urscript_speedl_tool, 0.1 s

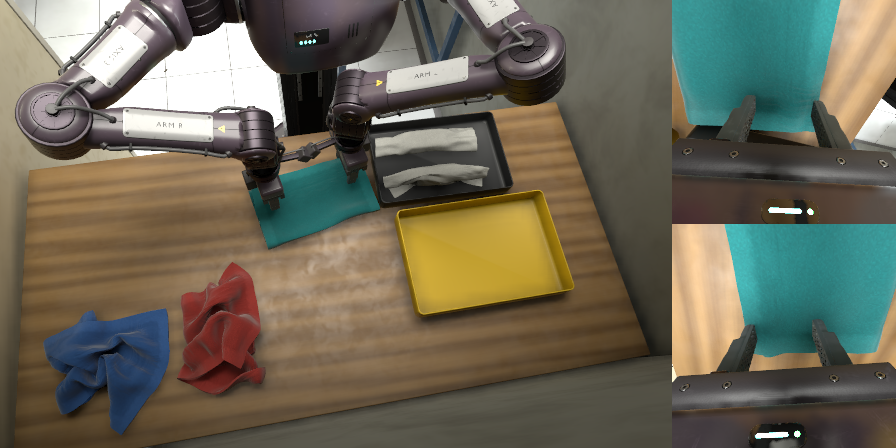R -118 969 413, 0 100 0, 35 0 -93, 60. L 56 968 481, 0 100 0, -35 0 94, 60. Base. Camera 1012, 3 94 33, 100 -3 0

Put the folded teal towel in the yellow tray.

speedl(in_tool([-0.004, 0.016, 0.039, 0.00, 0.00, 0.00]), a=5) # right
rq_move(116) # right
speedl(in_tool([0.005, -0.018, 0.039, 0.00, 0.00, 0.00]), a=5) # left
rq_move(116) # left
set_base([0.000, 0.000, 0.00])
